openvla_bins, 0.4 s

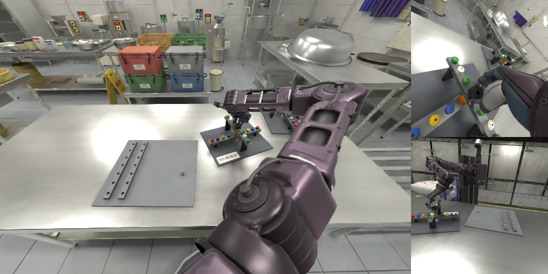R 154 -58 665, 1 71 71, 66 -53 53, 28, tips 14 20 104, 20 61 105, 4 60 105, -8 37 47, -18 35 43. Base. Head -52 44. Camera 535, 0 -72 -70

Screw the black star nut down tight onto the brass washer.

128 128 128 128 128 128 118 126 97 139 130 147 133 129 147 135 128 128 128 128 128 128 128 128 128 128 128
